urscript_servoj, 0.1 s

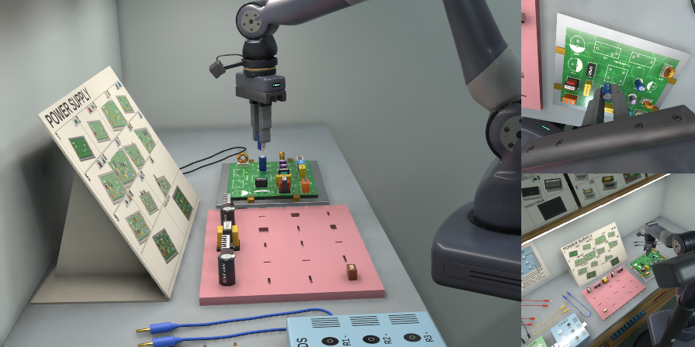R joints -12 33 76 1 71 -52, 530 100 109, 0 1 -100, 90 -44 -1, 15. Torso joints 455. Camera -204 1293 453, 50 -81 -29, -85 -52 -3
servoj([-0.2020, 0.5736, 1.3334, 0.0131, 1.2350, -0.9155])
rq_move(221)
set_torso([0.455])

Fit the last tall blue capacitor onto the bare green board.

servoj([-0.1179, 0.6181, 1.2771, 0.0070, 1.2423, -0.7529])
rq_move(255)
